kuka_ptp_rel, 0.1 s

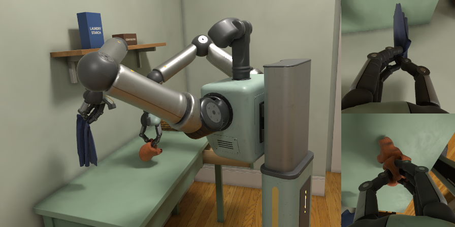R joints 130 -3 -123 96 -51 36 -26, 486 55 913, 0 0 -100, -81 -59 0, 9, tips 0 -20 143, 23 1 145, 0 7 147, -23 1 145. L joints 154 57 -122 120 -83 7 63, 537 348 1103, 55 13 -82, -14 99 7, 0, tips 0 4 143, 23 1 143, 0 -12 148, -23 0 144. Torso joints 608. Base. Camera -427 936 1362, 65 -72 -24, -76 -65 -8

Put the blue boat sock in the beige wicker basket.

R: GRIP(0.2)
